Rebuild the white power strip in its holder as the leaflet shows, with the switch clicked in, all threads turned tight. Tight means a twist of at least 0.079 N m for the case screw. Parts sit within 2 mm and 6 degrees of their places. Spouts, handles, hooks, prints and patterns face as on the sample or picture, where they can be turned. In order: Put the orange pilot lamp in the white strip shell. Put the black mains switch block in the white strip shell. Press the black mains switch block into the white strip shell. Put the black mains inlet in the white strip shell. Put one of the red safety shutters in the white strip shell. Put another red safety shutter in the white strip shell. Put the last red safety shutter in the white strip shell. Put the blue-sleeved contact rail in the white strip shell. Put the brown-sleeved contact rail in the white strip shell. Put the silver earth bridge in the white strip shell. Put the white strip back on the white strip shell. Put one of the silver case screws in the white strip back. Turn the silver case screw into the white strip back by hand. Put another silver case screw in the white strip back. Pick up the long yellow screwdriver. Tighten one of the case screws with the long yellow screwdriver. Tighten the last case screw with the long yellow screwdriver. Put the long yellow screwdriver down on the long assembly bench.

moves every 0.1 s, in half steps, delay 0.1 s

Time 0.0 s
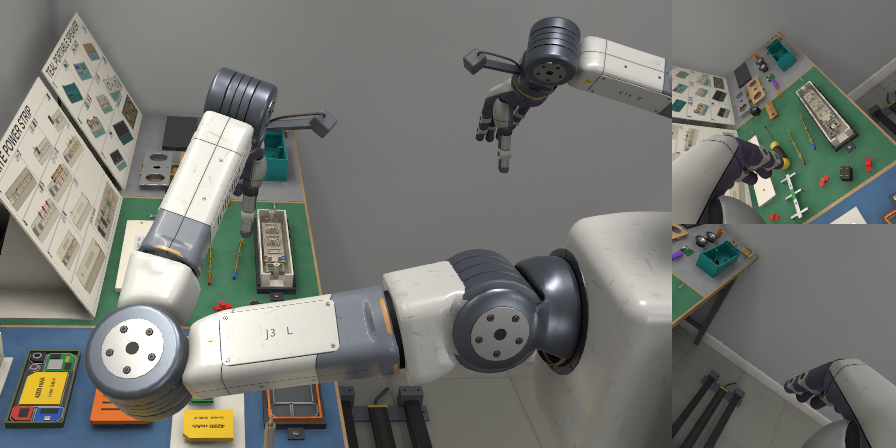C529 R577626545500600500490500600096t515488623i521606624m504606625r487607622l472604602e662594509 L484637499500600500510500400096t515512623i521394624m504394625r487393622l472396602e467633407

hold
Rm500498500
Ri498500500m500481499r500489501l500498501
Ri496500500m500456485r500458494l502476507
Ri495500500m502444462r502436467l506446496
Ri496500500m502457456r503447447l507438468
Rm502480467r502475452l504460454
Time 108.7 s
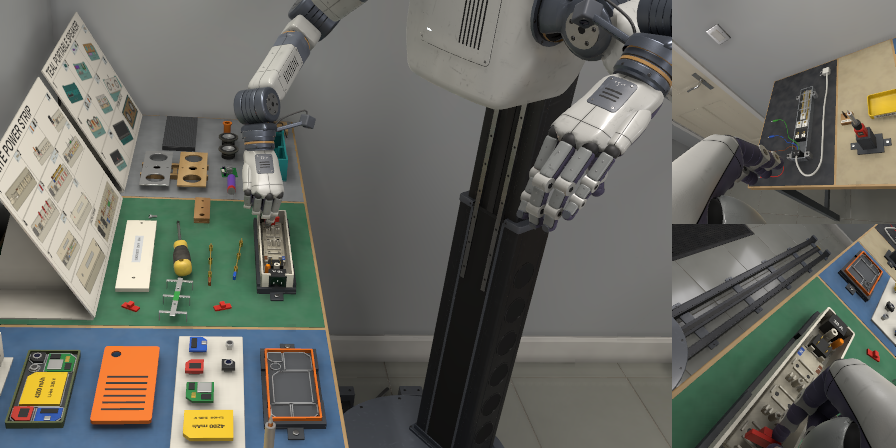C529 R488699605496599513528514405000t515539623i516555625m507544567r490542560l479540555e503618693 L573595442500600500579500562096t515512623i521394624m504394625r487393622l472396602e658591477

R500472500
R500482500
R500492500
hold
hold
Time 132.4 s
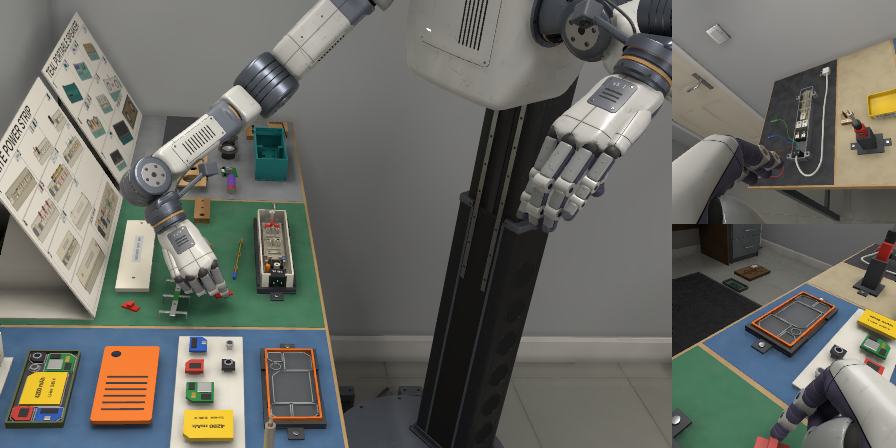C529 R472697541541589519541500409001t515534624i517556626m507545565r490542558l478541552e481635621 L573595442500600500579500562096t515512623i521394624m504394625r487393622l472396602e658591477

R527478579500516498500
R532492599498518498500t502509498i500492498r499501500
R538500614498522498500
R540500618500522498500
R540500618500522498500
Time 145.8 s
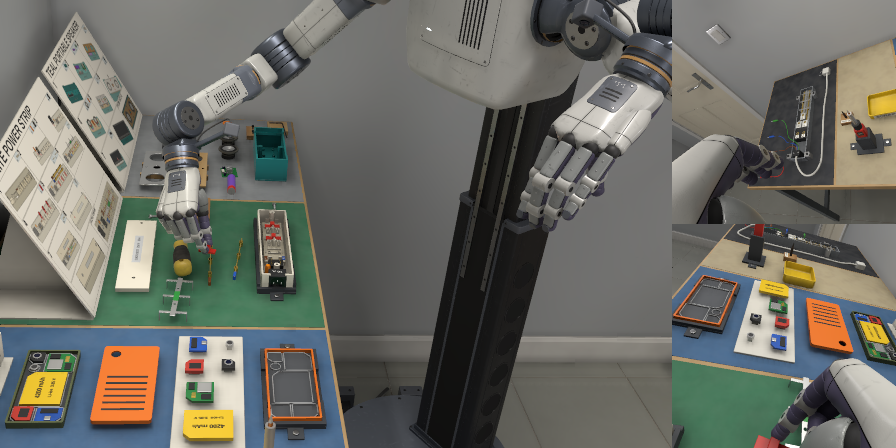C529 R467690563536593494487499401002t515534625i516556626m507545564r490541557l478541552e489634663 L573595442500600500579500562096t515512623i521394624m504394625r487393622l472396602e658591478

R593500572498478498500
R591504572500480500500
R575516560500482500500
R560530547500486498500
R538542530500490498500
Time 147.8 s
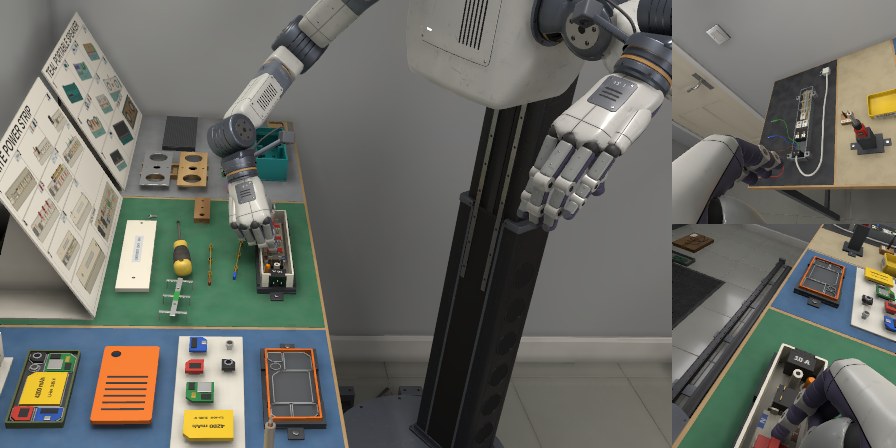C529 R492702582536593509510506401002t515534625i516556626m507545564r490541557l478541552e496632674 L573595442500600500579500562096t515512623i521394624m504394625r487393622l472396602e658591477

hold
hold
hold
R498502500
hold
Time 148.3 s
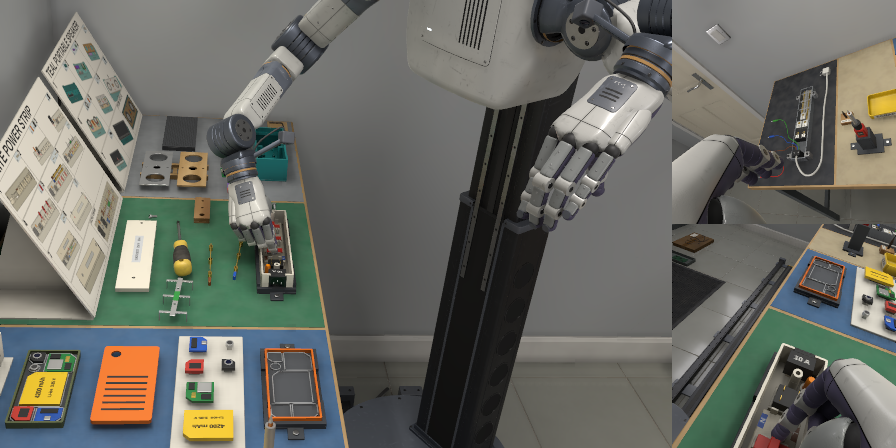C529 R492702582536593509510506401002t515534625i516556626m507545564r490541557l478541552e496632674 L573595442500600500579500562096t515512623i521394624m504394625r487393622l472396602e658591477

R496500500
R498500500
R500500500t500506498i501495499r500501500
Rt500502499i500498499
Rt500499500i500501500r500499500
Rt500497500i500503499r500499500
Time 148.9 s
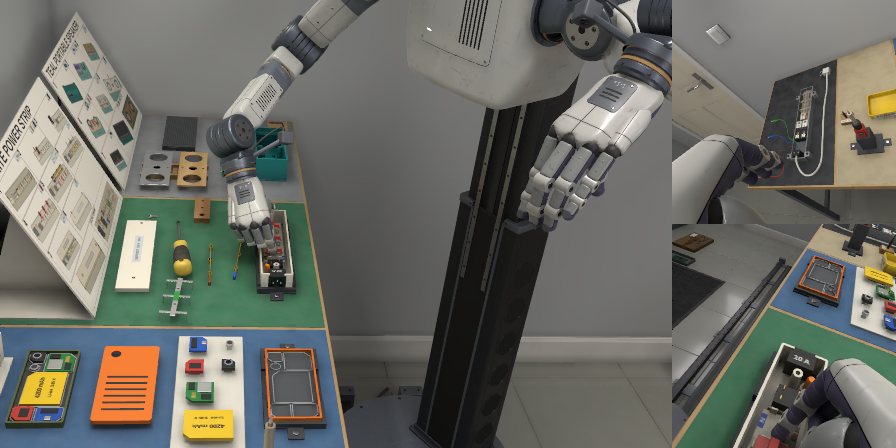C529 R492702582536593509510506401002t515533624i516557626m507545564r490542557l478541552e496632674 L573595442500600500579500562096t515512623i521394624m504394625r487393622l472396602e658591477

Rt500494500i499505500
Rt500492500i499509500m500500502r500500502l500500502
Rt500492500i499507500m500497505r500499506l500500503
Rt500491501m500499504l500498505
Ri500501500l500499503
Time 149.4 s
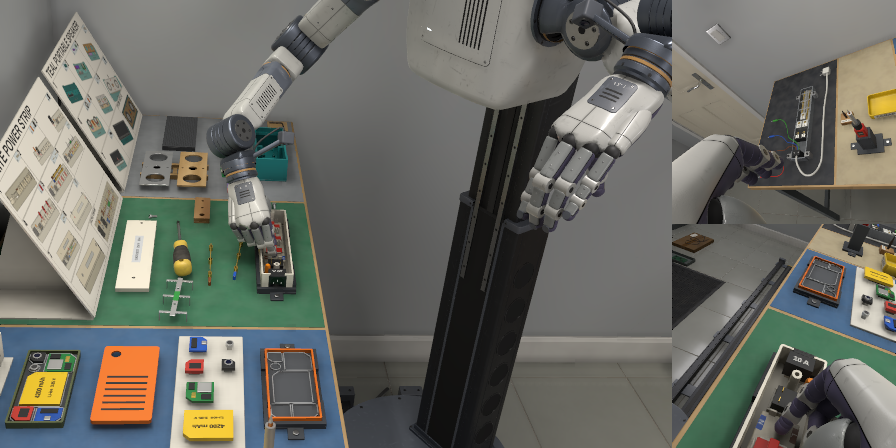C529 R492702582536593509510506401008t515530623i515565625m507543567r491540561l478541554e496632674 L573595442500600500579500562096t515512623i521394624m504394625r487393622l472396602e658591477

Rt500491501m499500502r500500502
Rt500490501r499500503l501499503
Rm500500502
Rt500489502m500500502
R500500504t500497501i500499500m500501504
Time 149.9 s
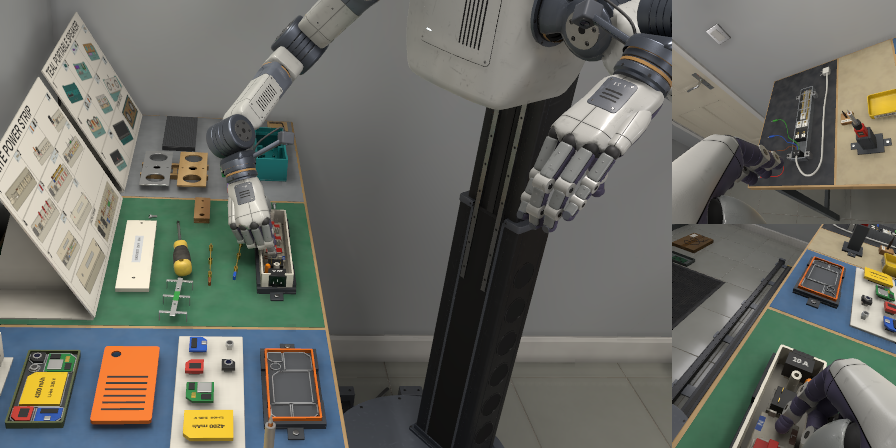C529 R492702581536593509510505401009t515530623i515564625m506543570r490540566l479539559e496632674 L573595442500600500579500562096t515512623i521394624m504394625r487393622l472396602e658591477

R500498504t500503500i500495499m500501502r500501498l500500499
R500494504t501504499i501494498m500500498r500500497l500500497
R500486504t500498501i499502500m500500502r501500500l500500501
R498472500i499505501m500500502r500500501
R494462499m500500502l500500502
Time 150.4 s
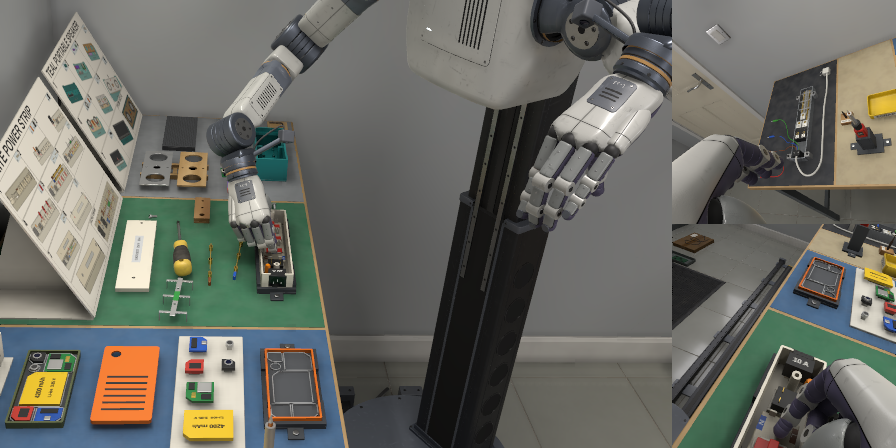C529 R492701582536593509510506401006t515531623i516562624m506543572r490540565l479539558e496631675 L573595442500600500579500562096t515512623i521394624m504394625r487393622l472396602e658591477

R477464495m500500501
R463476496
R468488498
hold
hold
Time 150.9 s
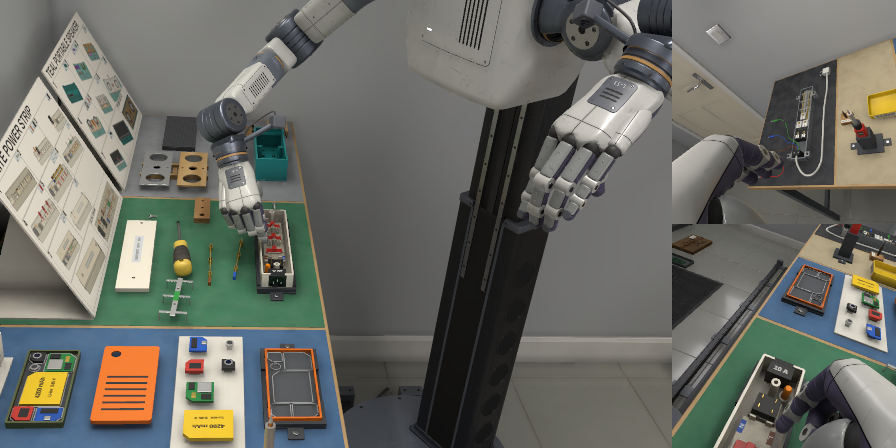C529 R486694581536593509510506401011t515528624i515565625m507543574r490540566l478539560e493629675 L573595442500600500579500562096t515512623i521394624m504394625r487393622l472396602e658591477

hold
hold
hold
R498500498498494502500t500503500i500498500
R498500496498486504500t501507499i501494499m500500498r500500498l501500498
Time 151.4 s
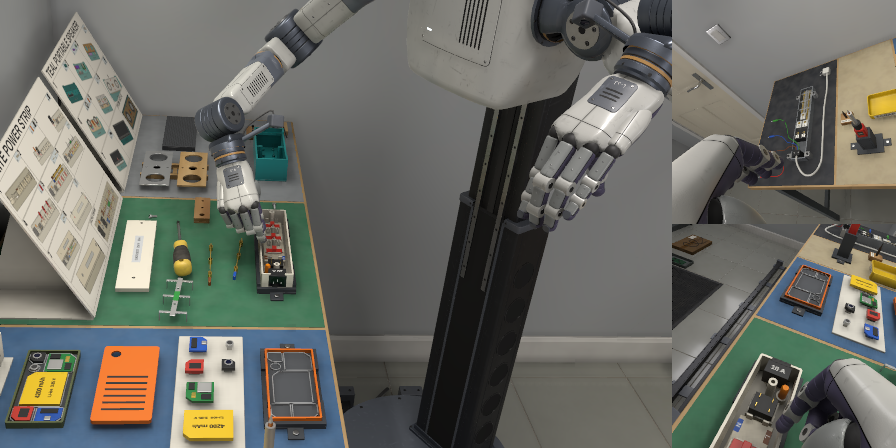C529 R486694581536593509510506401011t515528624i515565625m507543574r490540566l478539560e493629674 L573595442500600500579500562096t515512623i521394624m504394625r487393622l472396602e658591477

R493500495497472506500t500502500i500498500m499500500r500500501l501500500
R491500493495460509500t501506499i501495499m500500498r500500499l501500499
R487500493491448511500t499500500i499500500m500500501r500500501l500500501
R485500494489442511500t500505499i500495499m500500499r500500499l500500499
R483498494487438512500t500499500i499500500m500500501r500500501l500500501
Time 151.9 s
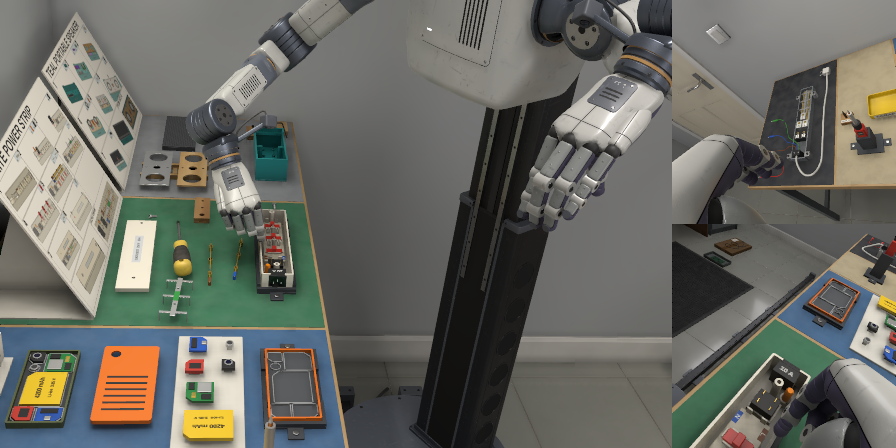C529 R484695581528595513534503406002t515534624i516560625m506543573r490540565l479539559e489630669 L573595442500600500579500562096t515512623i521394624m504394625r487393622l472396602e658591477

R483498494487438512500t501504499i501496499m500500498r500500499l500500499
R485500494487436510500t500497501i500503501m500500501r500500501l500500501
R485500494485436508500
R483500494485436506500i499503501
R483498494484436504500
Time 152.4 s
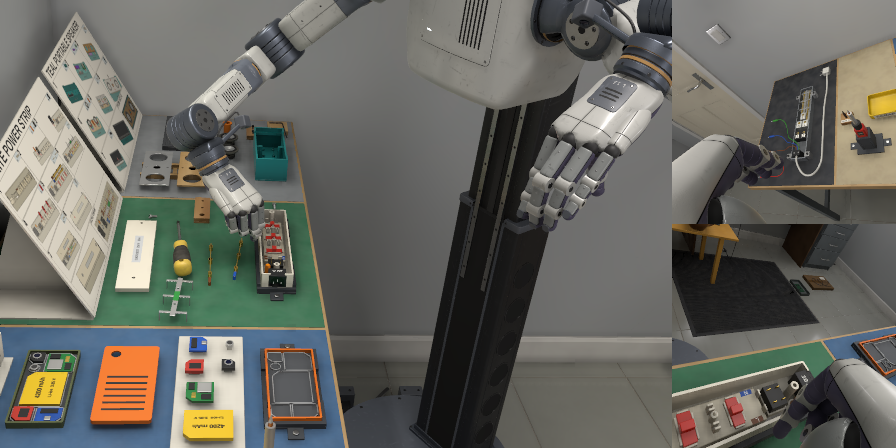C529 R479695579511599512580498440003t515533624i516561625m506543574r490540566l478539560e482631657 L573595442500600500579500562096t515512623i521394624m504394625r487393622l472396602e658591477

R481500496484436502500
R481500496484440500500
R483500496484444498500
R485500496488452497500
R492504497492466499500
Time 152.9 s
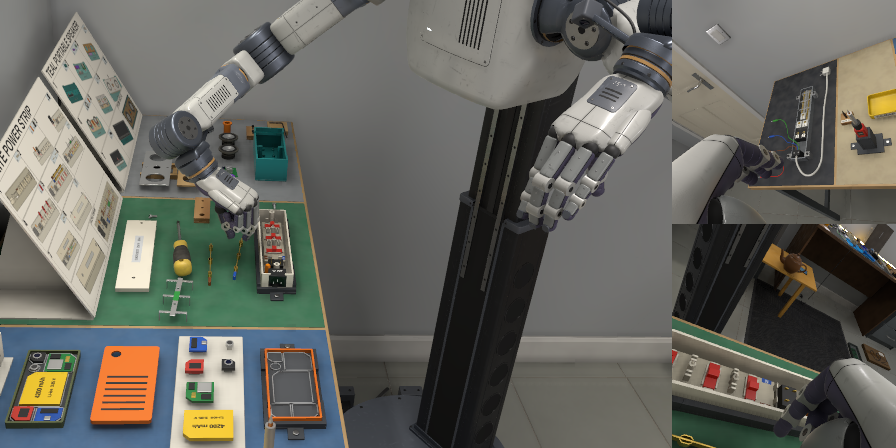C529 R475694577507600502599494487004t515533624i515561625m506543574r490540566l478539560e478630646 L573595442500600500579500562096t515512623i521394624m504394625r487393622l472396602e658591477

R494506499496480498500
R498506500498492500500
hold
hold
R500500500500500500500
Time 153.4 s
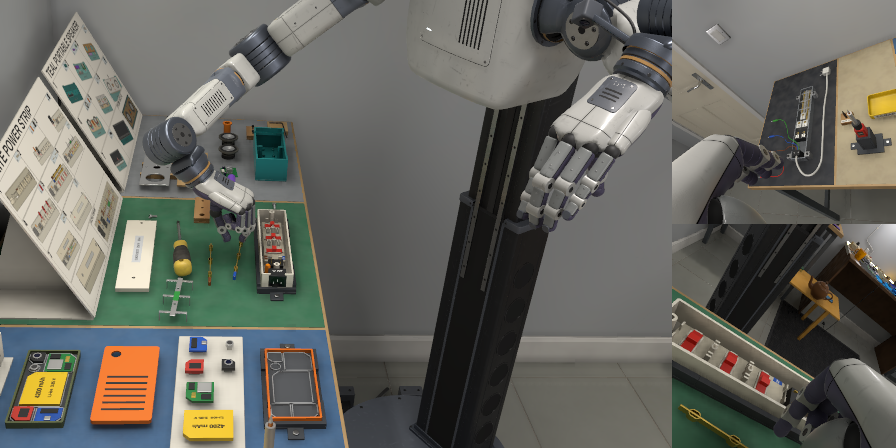C529 R474695577507600500600493500004t515533624i515561625m506543574r490540566l478539560e477630644 L573595442500600500579500562096t515512623i521394624m504394625r487393622l472396602e658591477

hold
R504506504
R513518511
R516536514
R509548511
R502548504
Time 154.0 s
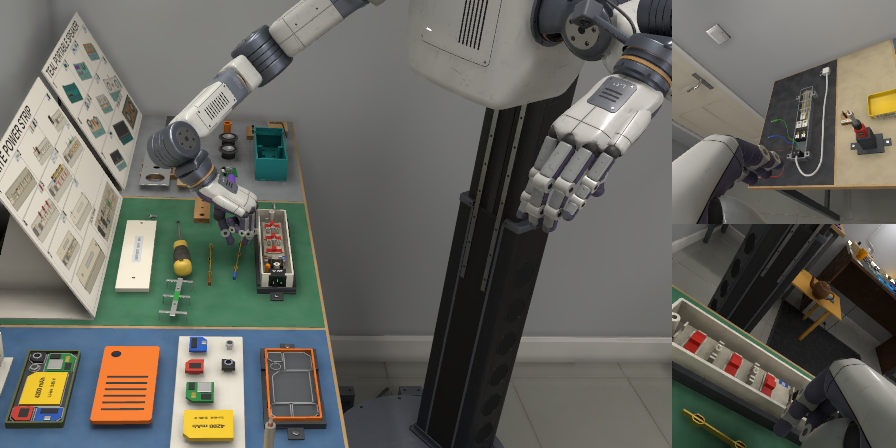C529 R476700579507600500600493500004t515533624i515561625m506543574r490540566l478539560e479632645 L573595442500600500579500562096t515512623i521394624m504394625r487393622l472396602e658591477

R500540500
R502526498
R500516500
R500506500
R500502500
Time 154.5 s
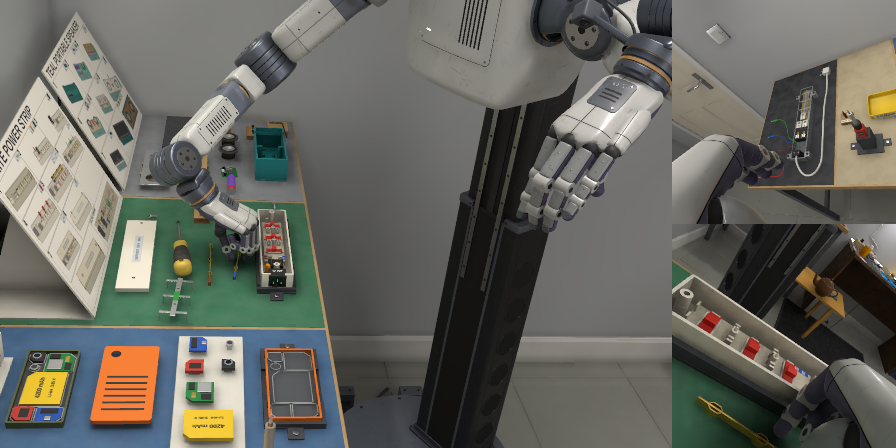C529 R476707579507600500600493500004t515533624i515561625m506543574r490540566l478539560e480633643 L573595442500600500579500562096t515512623i521394624m504394625r487393622l472396602e658591477

hold
Rt500505500i500495500
hold
Rt500505500i501495500
Rt500506500i501495500
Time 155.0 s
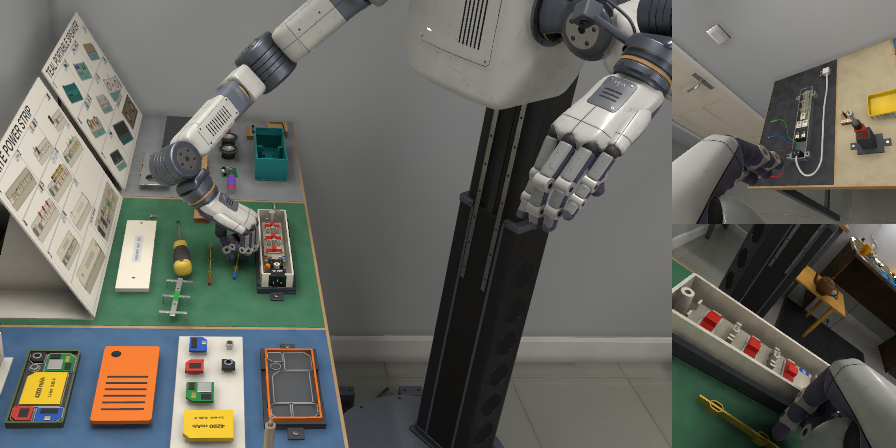C529 R476707579507600500600493500000t515535625i516557626m506543574r490540566l478539560e480633643 L573595442500600500579500562096t515512623i521394624m504394625r487393622l472396602e658591477

Rt500507499i501495500
Rt500508499i501495500
Ri500497499
Rt501509497i501493497m500500498r500501498l501500498
Rt501510496i501491496m500500497r500500497
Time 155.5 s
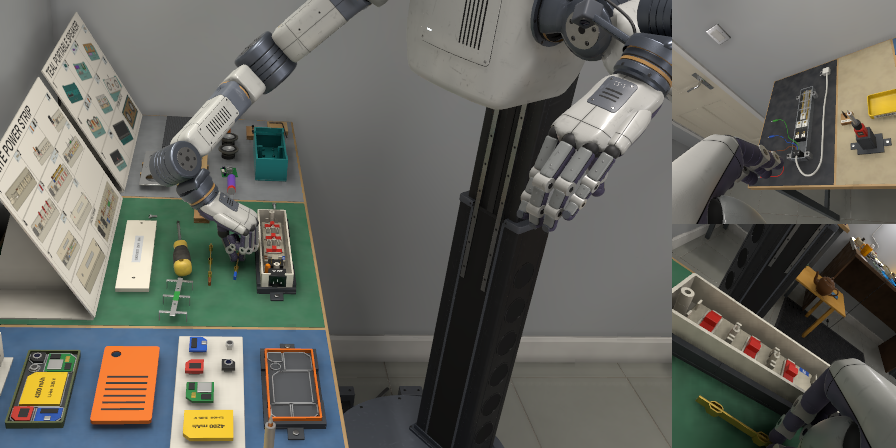C529 R476707579507600500600493500000t515539625i517551625m506543574r490540566l479539559e480633643 L573595442500600500579500562096t515512623i521394624m504394625r487393622l472396602e658591477

Ri501493497m500500497l501500497
Ri501495498m500500497r500500497l501500497
Rm500500497r500500497
Ri501496498m500500497r500500497l501500498
Rm500500497r500500497l500500498
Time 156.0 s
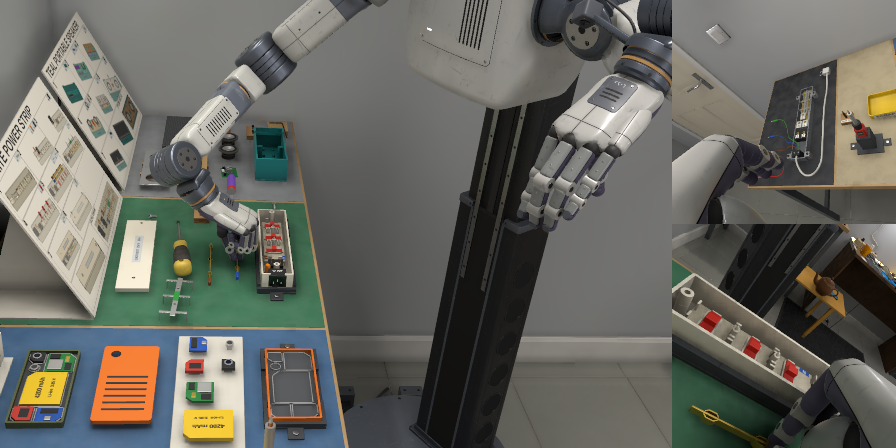C529 R476707579507600500600493500000t515538625i517549625m506543569r490540561l479539555e480633643 L573595442500600500579500562096t515512623i521394624m504394625r487393622l472396602e658591477

hold
Rt501511497m500500497r500501497l500500498
hold
R500500500m500500497l500501498
R500492500
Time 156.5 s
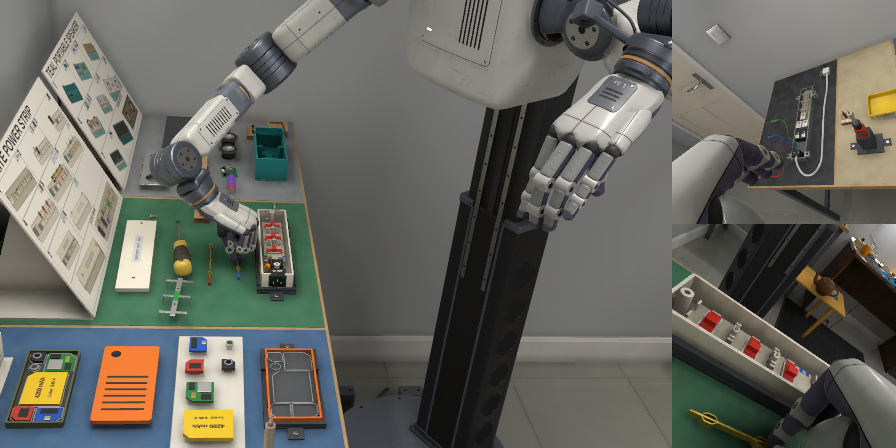C529 R476707579507600500600493500000t515538625i517549625m506543565r490541558l479539553e480633643 L573595442500600500579500562096t515512623i521394624m504394625r487393622l472396602e658591477

R502480500m500501498r499501499
R504456504
R513438511m500502499l500501499
R531430525500500498500t502512496i500496498r500501499
R553438538502500496500
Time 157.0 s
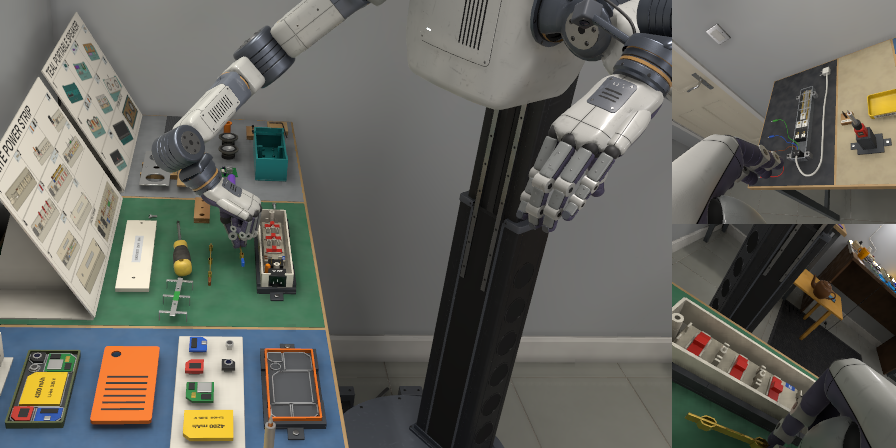C529 R479697581507600500600493500000t515538625i517549625m506545563r490542557l478541551e479631649 L573595442500600500579500562096t515512623i521394624m504394625r487393622l472396602e658591477

R568464548501500494500e508482568
R570494550501500494500
R557520542
R539532528502500496500
R518526512
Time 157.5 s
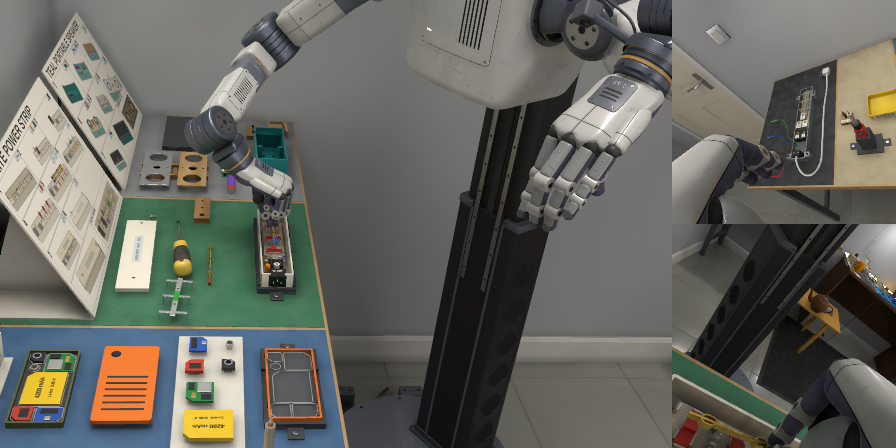C529 R493695591510599501599490500000t515538625i517549625m506545563r490542556l478541551e482629662 L573595442500600500579500562096t515512623i521394624m504394625r487393622l472396602e658591477

hold
R500502500
hold
hold
R502504500500506500500
R506510499500510502500
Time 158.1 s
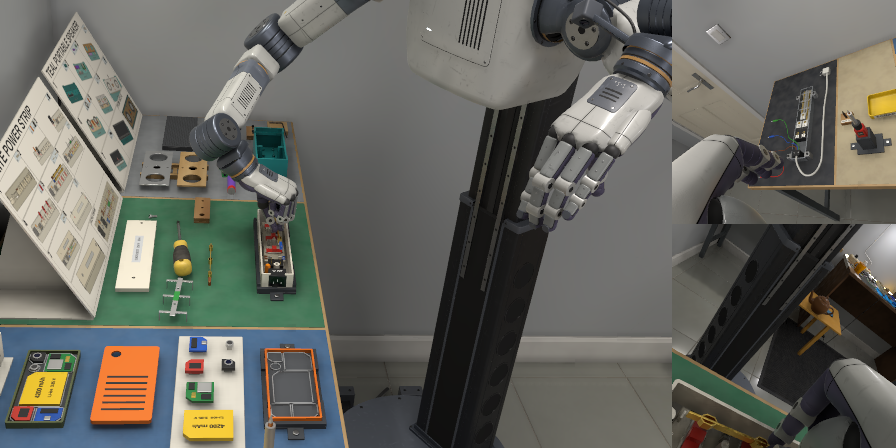C529 R494697592511599501599489500000t515538625i517549625m506545563r490542556l478541551e483629662 L573595442500600500579500562096t515512623i521394624m504394625r487393622l472396602e658591477

R506514499
R504512500500504502500
R500508500
hold
hold
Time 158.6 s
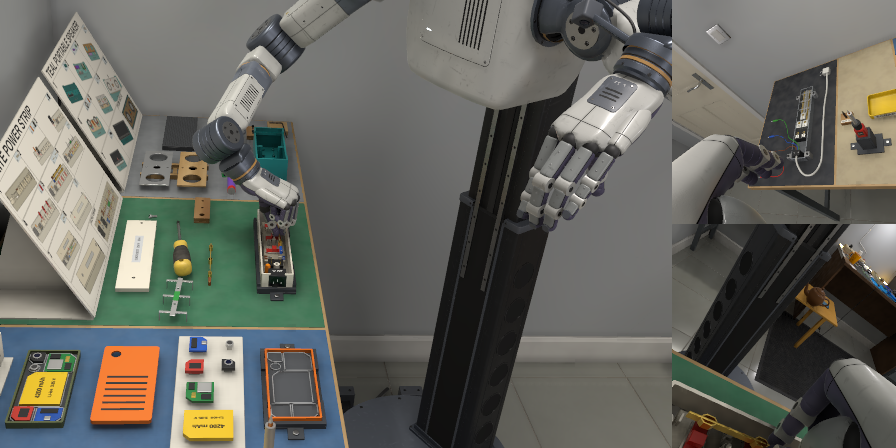C529 R495699592510599501599490495000t515538625i517550625m506545563r490542556l478541551e484630663 L573595442500600500579500562096t515512623i521394624m504394625r487393622l472396602e658591477

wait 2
R500502500
R500504500
R500506500t503512496i501497498r500501499l500501500
R500506500
R500506500
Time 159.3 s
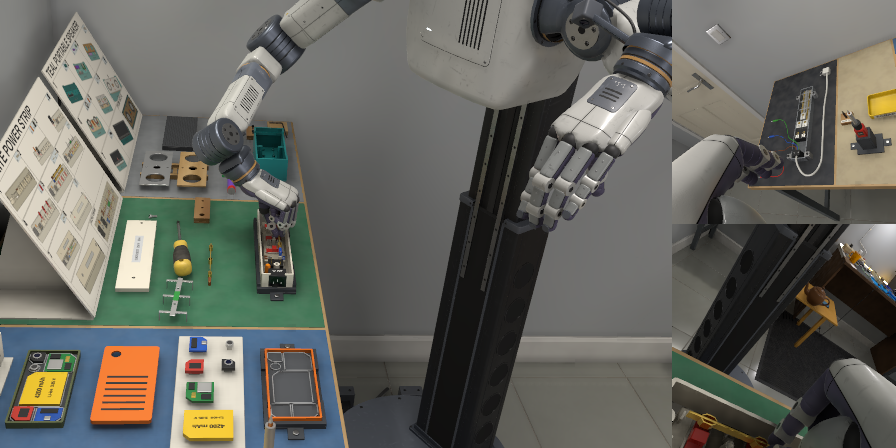C529 R495700592510599501599490495000t515538625i517550625m506546563r490543556l478542551e484630662 L573595442500600500579500562096t515512623i521394624m504394625r487393622l472396602e658591477

R500506500
R500506500
hold
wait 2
Rt501506498i500498499
Rt499500500i500501500
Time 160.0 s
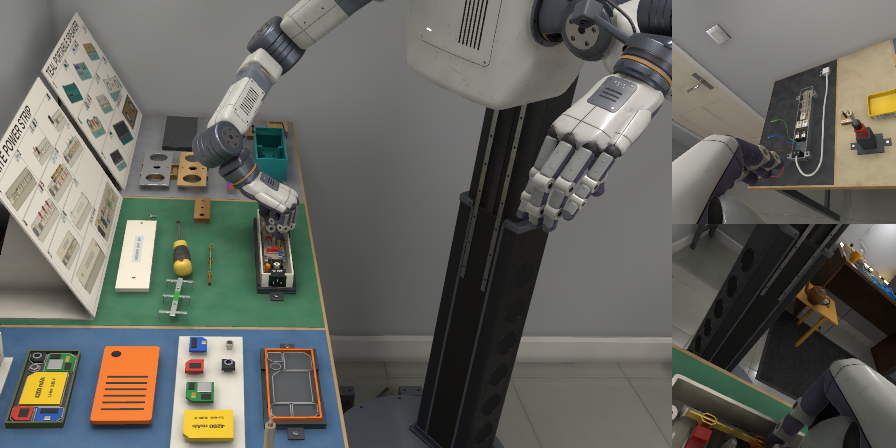C529 R495701592510599501599490495000t515539625i517550625m506546563r490543556l478542551e485630662 L573595442500600500579500562096t515512623i521394624m504394625r487393622l472396602e658591477

Rt500498500i500502501
Rt500496500i499505502
Rt500492499i498513501m500499503r500499502l500499501
Rm500499506r500497503l501498505
Rt501493499i499510499r500498506l500499503
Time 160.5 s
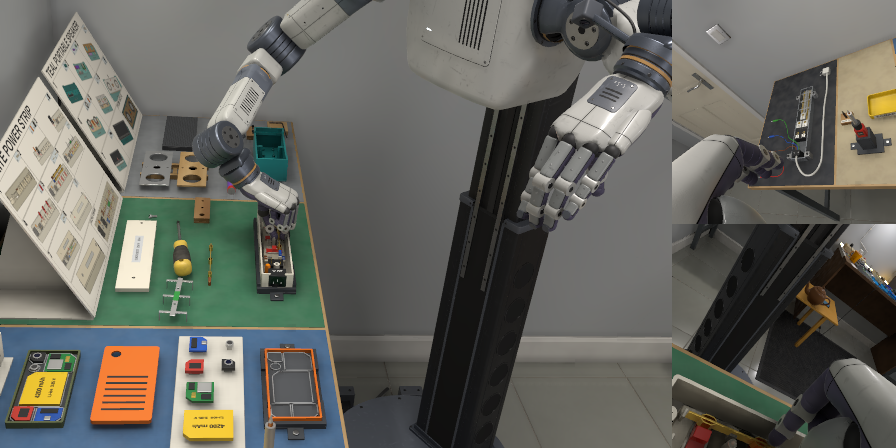C529 R495701592510600501599490495001t515533625i517553625m506545564r490542556l478542551e485630662 L573595442500600500579500562096t515512623i521394624m504394625r487393622l472396602e658591477

Ri498510500m500499506r500499504l501498506
Rt501497500i498509501m500501503r500500503
Rt500501500i499506502m500499505r500500505l501499505
Rt500507499i500501501m500499502r500500503l501500501
Rt500510499i500497500m500499498r500501499l501501498
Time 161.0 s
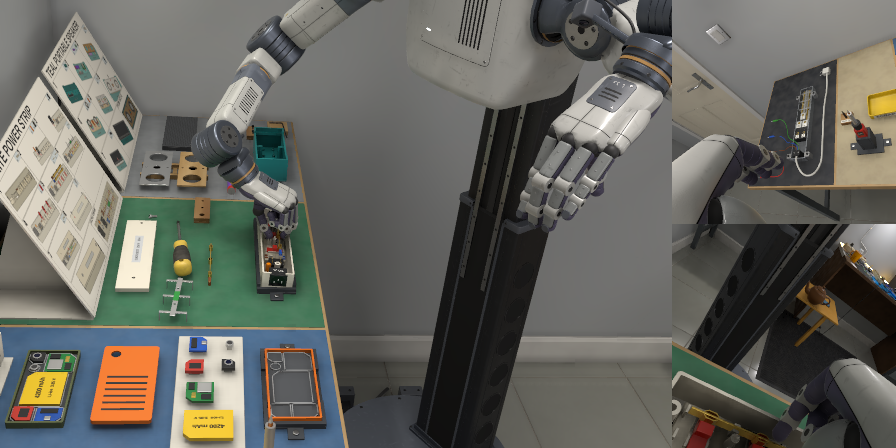C529 R494701592510600501599490495007t515528624i516556623m506544572r490540564l479539559e484630662 L573595442500600500579500562096t515512623i521394624m504394625r487393622l472396602e658591477

R506500499r500500497
R504496502t501506499r500500497
Rt501504499i500499500m500500497r500500497l500500498
Ri500499500m500500497l500500498
Rm500500497r500500497l500500498
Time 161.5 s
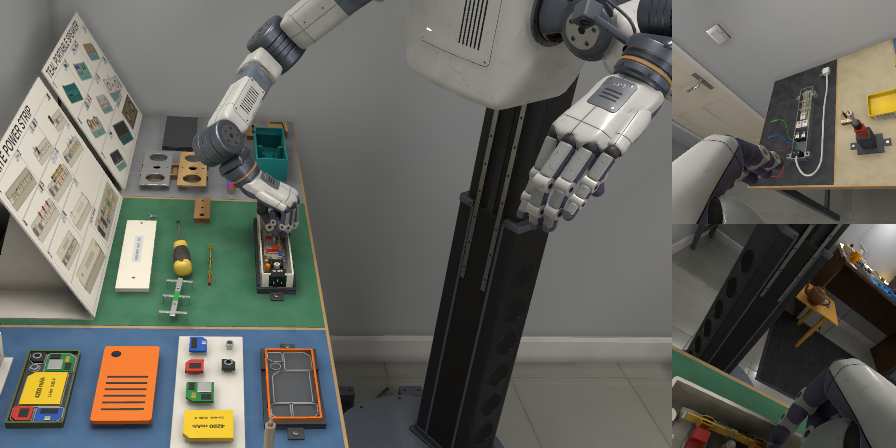C529 R495700592510599501599490495000t516538622i517553623m507544569r490541561l479540556e485630662 L573595442500600500579500562096t515512623i521394624m504394625r487393622l472396602e658591477

Rt499495502i499507502m500500503r500500502l500500502
Rt499496502l500499503
Rt499494502i498509502r500500503
Ri499509502m500500502r500500502l500500502
Ri498510502m500500502r500500502l500500502
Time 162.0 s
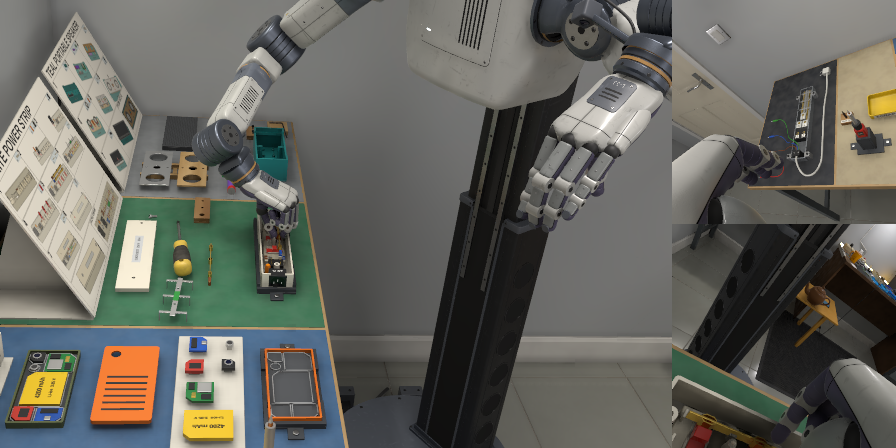C529 R494700592510600501599490495000t515534624i516555624m507544570r490541562l479539557e484630662 L573595442500600500579500562096t515512623i521394624m504394625r487393622l472396602e658591477

Ri498511502m500500502r500500502
Ri498511503m500500502r500500502
Ri498512503m500500502r500500502l500500501
Rt501498500i498512503
Ri498512502
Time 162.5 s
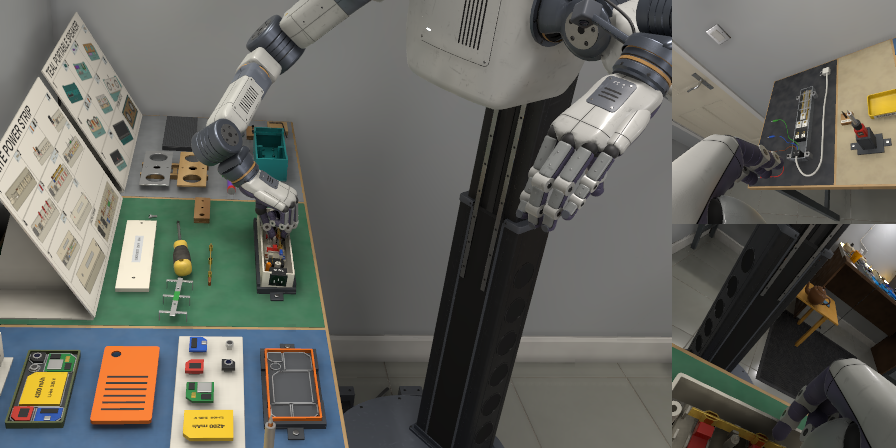C529 R494700592510600501599490495002t514533624i516558625m507543574r490541565l478539559e484630662 L573595442500600500579500562096t515512623i521394624m504394625r487393622l472396602e658591477

Ri498512502
Ri498513502
R506496499i498513502
R506490499i498514502
R508478499
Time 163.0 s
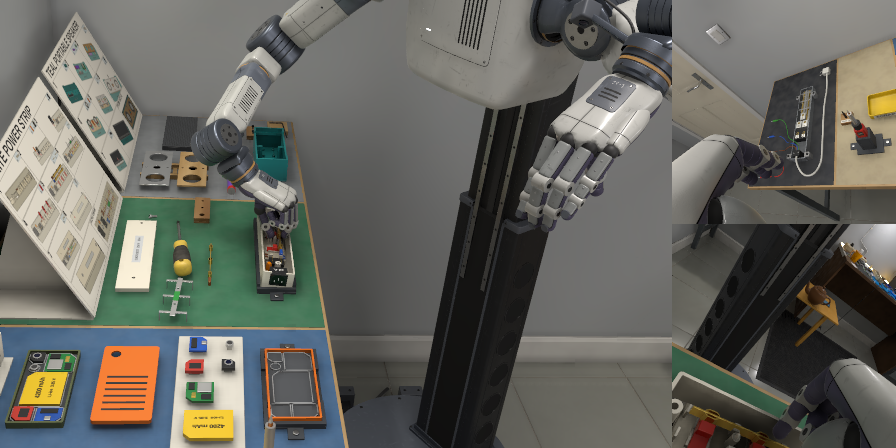C529 R494700592510600501599490495005t515532624i516559625m507544574r490541566l478539560e484630663 L572595442500600500579500562096t515512623i521394624m504394625r487393622l472396602e658591477

R508468499i498513502
R506470499t500501500
R500482500i501495500
Ri501490499
hold
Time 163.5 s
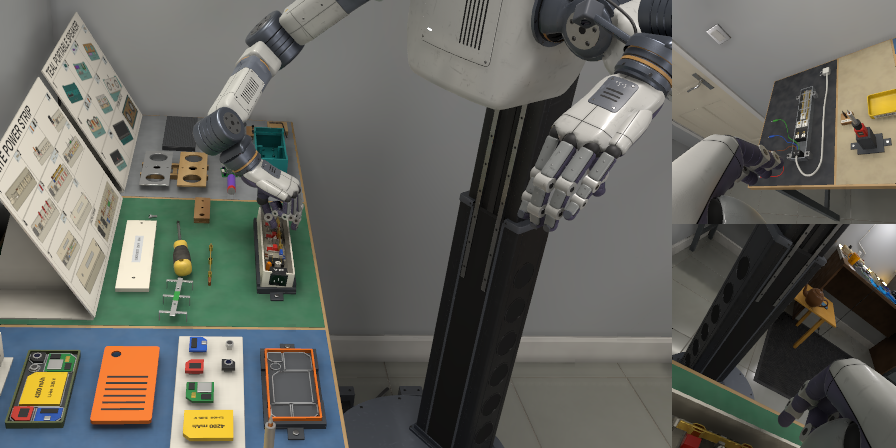C529 R495694592510600501599490495009t515532624i515569627m507544574r490541566l478539560e483628664 L573595442500600500579500562096t515512623i521394624m504394625r487393622l472396602e658591477

hold
hold
Rt514506500i500510501m499499504r500500502
Rt538522491i500539498m498509530r500498515l501499506
Rt548539476i503564485m496551551r496523547l497508530
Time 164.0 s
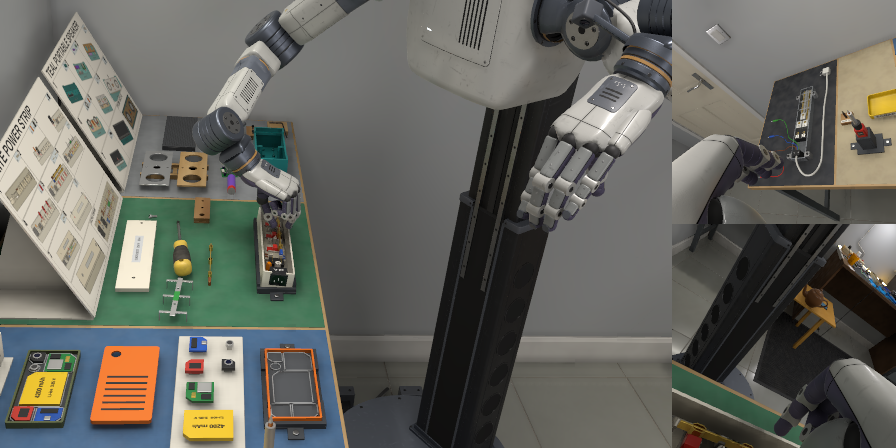C529 R495694592510599501599490495005t522535625i515567627m506543576r490540567l478539560e483628664 L573595442500600500579500562096t515512623i521394624m504394625r487393622l472396602e658591477

Rt536552461i509567473m496596533r493574548l487543544
Rt506554455i511544474m498596503r491604515l478576525
Rt492537469i509521483m502560482r496584487l481571501
Rt493517484i504503496r500532486l491538489
Rt496502500i498488511m501501499r501504497l499509494
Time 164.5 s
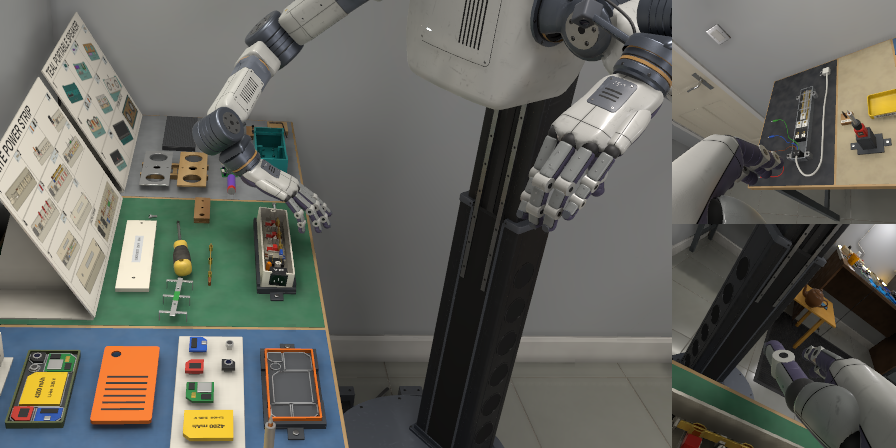C529 R495694592510599501599490495027t560601575i526642599m503645610r482639603l458611595e483628664 L573595442500600500579500562096t515512623i521394624m504394625r487393622l472396602e658591477

R500500500t498485510i491459526m499459517r501478514l500496503
Rt489471515i491429526m500412502r504429510l507465511
Rt477458509i495421513m502405466r507406476l517432493
Rt468456497i498447502m503438454r506426451l518433468
Ri501472496r504469452l508459457
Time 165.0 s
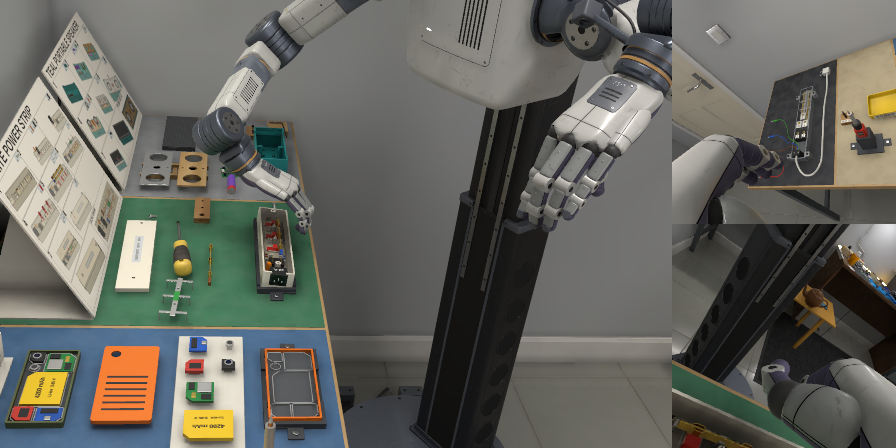C529 R495694592510599501599490495000t543570588i517565628m505551599r488554603l473563600e483628664 L573595442500600500579500562096t515512623i521394624m504394625r487393622l472396602e658591477

Rt484481496i500491498l503489471
Rt493493497m500499494r500500493l504499489
R500500500500502500500m500500495l502500496
R500500500500506500500t499499498i500498499l502500498
R498500500500512498500i500499500m500500498
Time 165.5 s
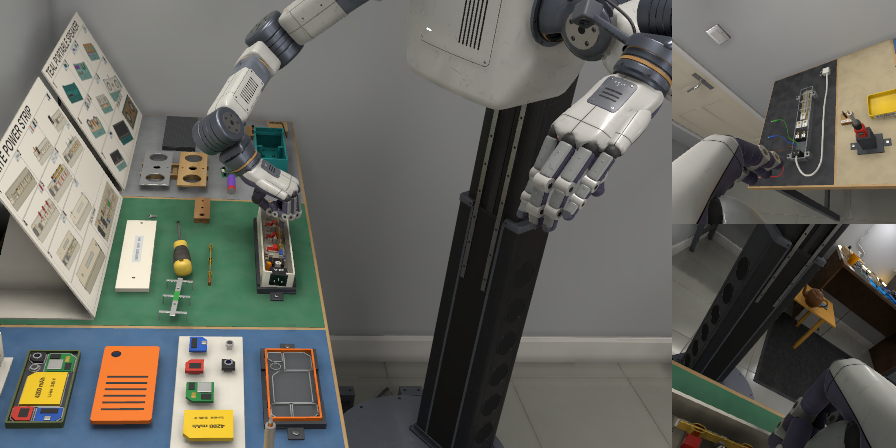C529 R495694591510599501599490494000t522544581i517548625m506544576r490540566l478539560e483628664 L573595442500600500579500562096t515512623i521394624m504394625r487393622l472396602e658591477

R494500499500524498500t499500499
R492500499500536496500
R490500499498550496500
R490500499497556494500
R490500499495560495500
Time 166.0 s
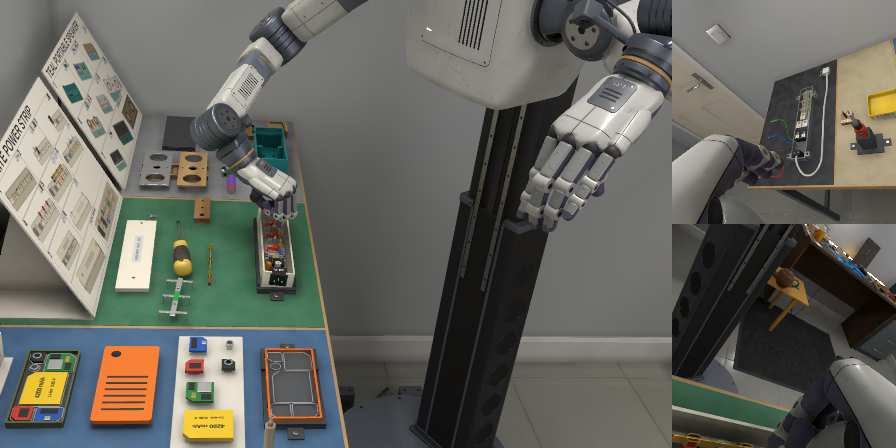C529 R494695591512599498595488472000t521544580i517548624m506543574r490540566l478539560e486627669 L573595442500600500579500562096t515512623i521394624m504394625r487393622l472396602e658591477

R488500497495562495500
R488500499495562495500
R490500497495562495500
R490500499494562497500
R492500497494562497500
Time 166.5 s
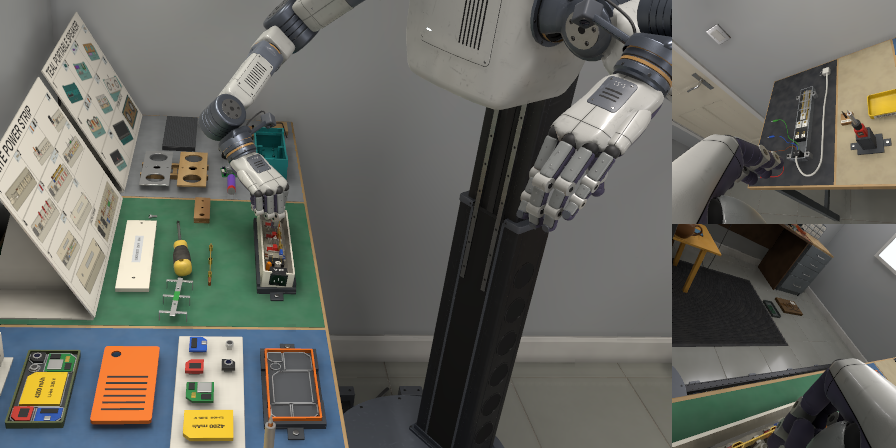C529 R491694590513598487565481426000t521544580i517548624m506543574r490540566l478539560e494622684 L573595442500600500579500562096t515512623i521394624m504394625r487393622l472396602e658591477

R490500499494564499500
R492502499494562499500
R490500499492562499500
R492502497492562501500
R491502495494562501500
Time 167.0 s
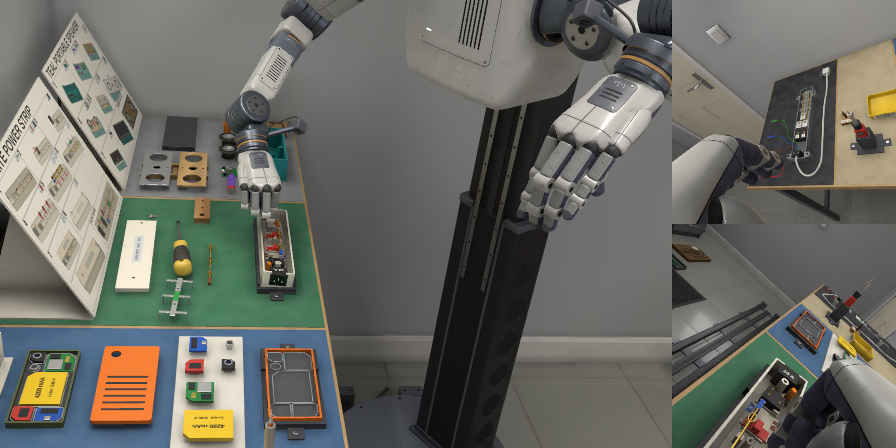C529 R488695589506597477519476405000t521544580i517548624m506543574r490540566l478539560e502618693 L573595442500600500579500562096t515512623i521394624m504394625r487393622l472396602e658591477

R495500493492560501500
R493502493492554501500
R494506499494548503500
R494508503498536502500
R498504502500522502500
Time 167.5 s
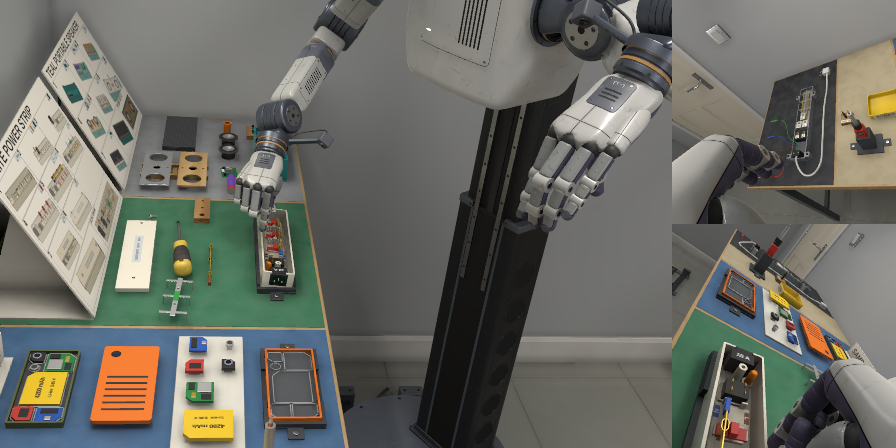C529 R486695588493596472476471407000t521544580i517548624m506543574r490540566l478539560e527628694 L573595442500600500579500562096t515512623i521394624m504394625r487393622l472396602e658591477

R498502500500510500500
R498502498500504500500
hold
R500500500
hold
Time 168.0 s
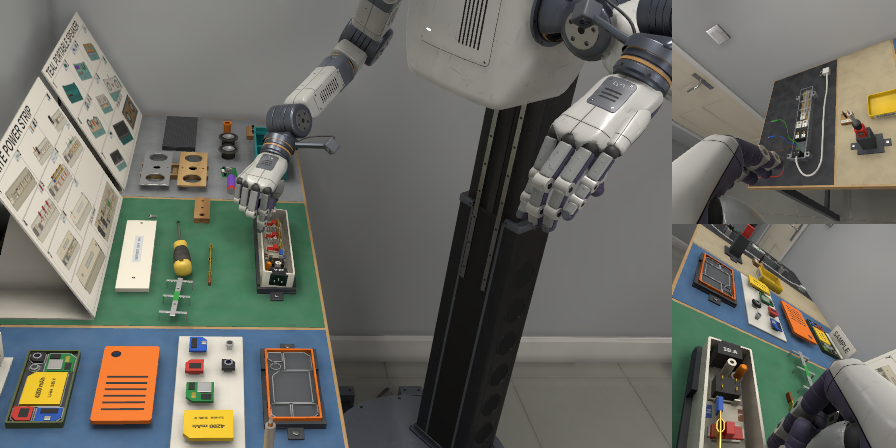C529 R485696588491596472469471409000t521544580i517548624m506543574r490540566l478539560e532630692 L573595442500600500579500562096t515512623i521394624m504394625r487393622l472396602e658591477

hold
hold
R500502500
R500504500
R500508500
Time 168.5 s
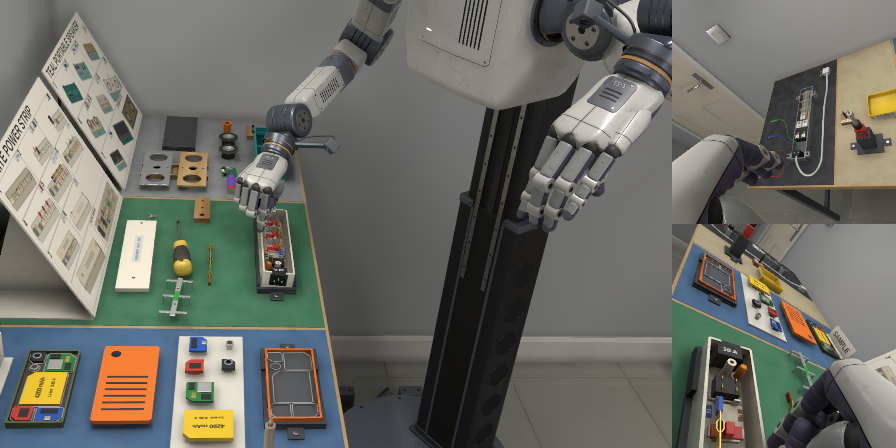C529 R485696588491596472469471409000t521544580i517548624m506543574r490540566l478539560e532630692 L573595442500600500579500562096t515512623i521394624m504394625r487393622l472396602e658591477

R500510500
R500512500
R500510500
R500508500
R500506500
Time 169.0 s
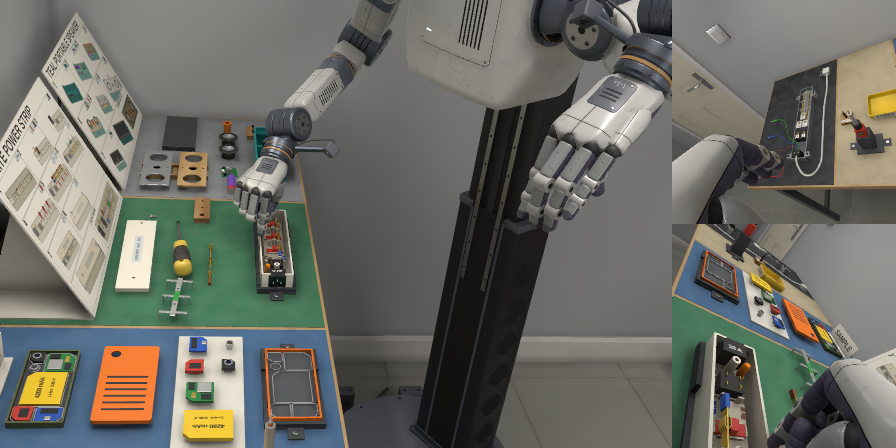C529 R485698588491596472469471409000t521544580i517548624m506543574r490540566l478539560e531631692 L573595442500600500579500562096t515512623i521394624m504394625r487393622l472396602e658591477

hold
hold
hold
R500486500508500497500
R502472502515500494500
R503470506529500491500
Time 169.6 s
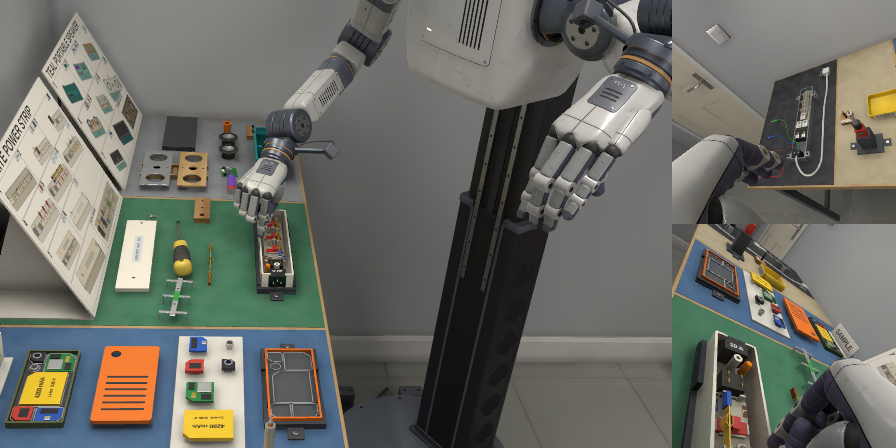C529 R485697589492596475469473409000t521544580i517548624m506543574r490540566l478539560e533632691 L573595442500600500579500562096t515512623i521394624m504394625r487393622l472396602e658591477

R503484510537500488500
R501492508535500488500
R501498506525500491500
R500500504513500494500
R500500502
